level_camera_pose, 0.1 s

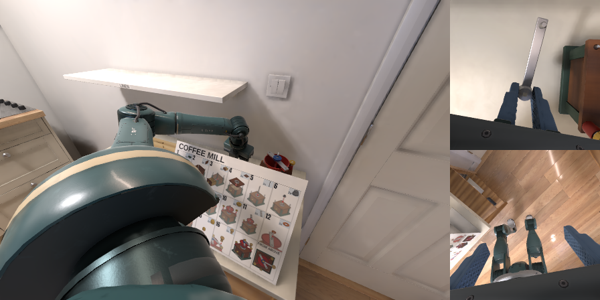R 382 138 -12, 0 100 0, 54 0 -84, 110. L 59 447 558, 7 95 29, 82 11 -56, 19. Base. Head 57 34. Camera 556, 0 56 83, 100 0 0
R595535247500600500554500416110 L515612389507595529582511444019 B500500500 E500500

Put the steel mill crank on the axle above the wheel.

L523603382507595529590506456000
